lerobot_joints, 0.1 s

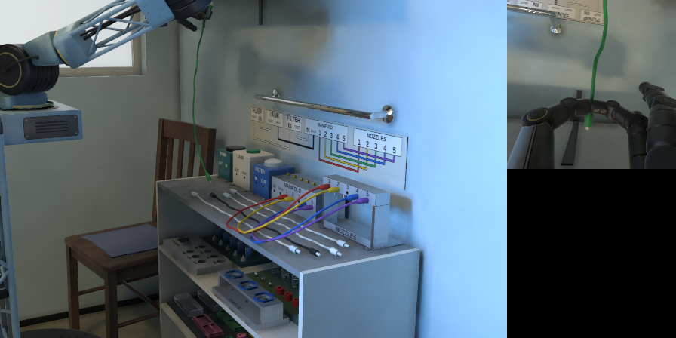R joints 51 69 119 132 60 -92 172, 677 119 573, 91 -1 -41, 0 100 -4, 0, tips 0 -11 158, 30 91 178, 0 7 160, -30 91 178. Torso joints 539. Camera -270 -1702 491, 52 83 -21, 85 -53 0
{"j1.pos": 50.9, "j2.pos": 69.1, "j3.pos": 119.4, "j4.pos": 132.2, "j5.pos": 59.6, "j6.pos": -91.8, "j7.pos": 172.2, "grip.pos": 0, "thumb_x.pos": 0.0, "thumb_y.pos": -10.9, "thumb_z.pos": 158.1, "index_x.pos": 30.3, "index_y.pos": 91.0, "index_z.pos": 177.7, "middle_x.pos": 0.0, "middle_y.pos": 6.9, "middle_z.pos": 160.1, "ring_x.pos": -30.3, "ring_y.pos": 90.9, "ring_z.pos": 177.9, "t1.pos": 539.1}

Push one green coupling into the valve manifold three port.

{"j1.pos": 51.0, "j2.pos": 69.0, "j3.pos": 119.6, "j4.pos": 132.0, "j5.pos": 59.7, "j6.pos": -91.8, "j7.pos": 172.0, "grip.pos": 0, "thumb_x.pos": 0.0, "thumb_y.pos": -1.8, "thumb_z.pos": 151.9, "index_x.pos": 30.3, "index_y.pos": 92.9, "index_z.pos": 177.5, "middle_x.pos": 0.0, "middle_y.pos": -7.3, "middle_z.pos": 150.9, "ring_x.pos": -30.3, "ring_y.pos": 92.6, "ring_z.pos": 177.4, "t1.pos": 539.1}
